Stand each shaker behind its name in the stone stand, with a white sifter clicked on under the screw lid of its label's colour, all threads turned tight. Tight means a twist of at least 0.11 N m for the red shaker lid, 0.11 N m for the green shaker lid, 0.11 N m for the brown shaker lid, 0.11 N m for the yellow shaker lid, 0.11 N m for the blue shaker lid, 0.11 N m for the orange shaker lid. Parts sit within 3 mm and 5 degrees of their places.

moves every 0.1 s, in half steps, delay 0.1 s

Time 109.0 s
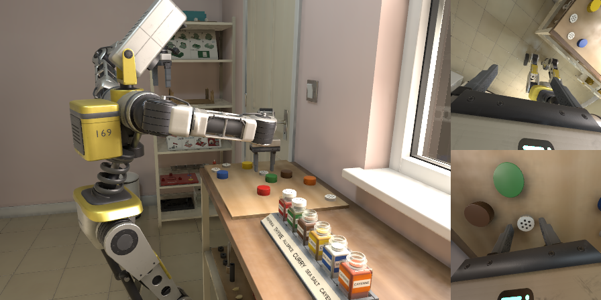C514 R536604574499600500401499484053e524548503 L432523614500600500557500418110e368496634

hold
hold
hold
R500500500500500500460
R500500500500500500460
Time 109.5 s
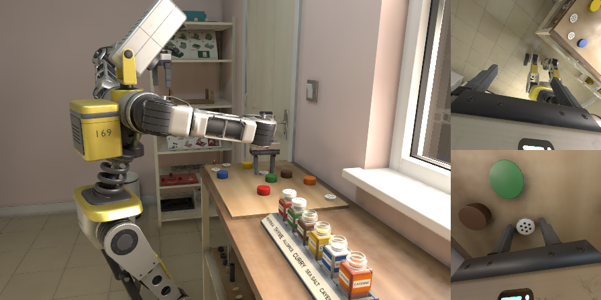C514 R536606574499600500401499484053e523549503 L432523614500600500557500418110e368496634

R500500500500500500460
hold
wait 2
R501478496
R501452490
R502438465
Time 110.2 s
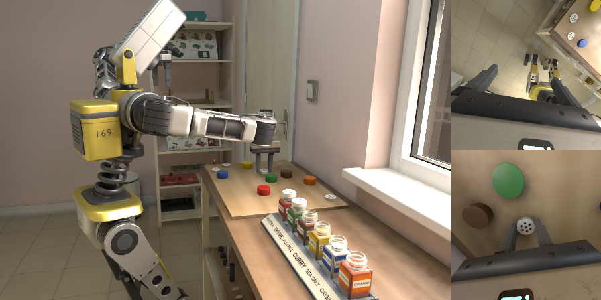C514 R536603574500600500401500484035e524548503 L432523614500600500557500418110e368496634

R506438437
R509450415
R508464402498498501500e511476405
R508474396e504482401
R509480392
